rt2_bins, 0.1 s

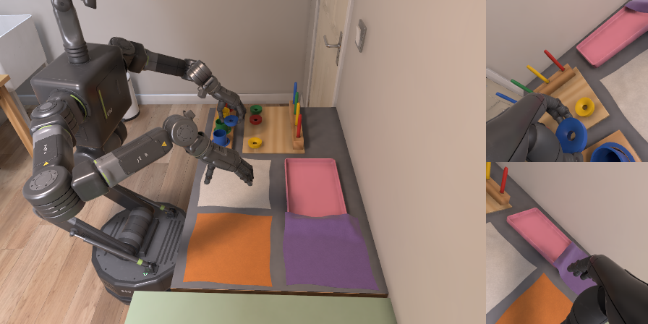R 531 -262 212, 0 0 -100, 97 26 0, 96, tips 15 -12 123, 21 106 124, 4 106 125, -13 107 122, -28 104 102. L 464 154 122, 0 1 -100, -99 -12 0, 47, tips 15 -15 124, 24 -77 125, 6 -77 125, -10 -43 56, -22 -41 51. Base. Camera 696 -934 891, -13 73 -67, 99 14 -4

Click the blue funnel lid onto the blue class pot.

0 128 128 128 128 128 128 0 128 128 128 128 128 128 128 128 128 128 128 128 128 128 128 120 124 124 128 128 128 167 128 128 128 128 128 128 128 128 128 128 128 128 128 128 128 128 128 128
